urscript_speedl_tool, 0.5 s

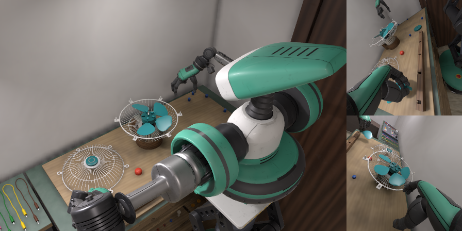R 91 926 1214, -1 100 -1, -99 -1 -17, 78, tips 15 0 124, 23 93 125, 6 93 125, -10 40 65, -22 39 59. L -216 1060 646, 0 100 0, -31 0 -95, 0, tips 15 -40 124, 24 -56 126, 6 -53 124, -10 -40 61, -21 -40 55. Base. Camera 1159, 2 67 75, 100 -4 0

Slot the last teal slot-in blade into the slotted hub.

speedl(in_tool([0.000, 0.000, 0.000, 0.00, 0.00, 0.00]), a=5) # right
rq_move(47) # right
set_thumb([0.000, 0.000, 0.000]) # right
set_index([0.000, 0.000, 0.000]) # right
set_middle([0.000, 0.000, 0.000]) # right
set_ring([0.000, 0.000, 0.000]) # right
set_little([0.000, 0.000, 0.000]) # right
speedl(in_tool([-0.009, -0.209, -0.094, 0.05, 0.00, -0.42]), a=5) # left
rq_move(255) # left
set_thumb([0.000, 0.000, 0.000]) # left
set_index([0.000, 0.000, 0.000]) # left
set_middle([0.000, 0.000, 0.000]) # left
set_ring([0.000, -0.002, -0.005]) # left
set_little([-0.001, -0.003, -0.004]) # left
set_base([0.000, 0.000, 0.000])
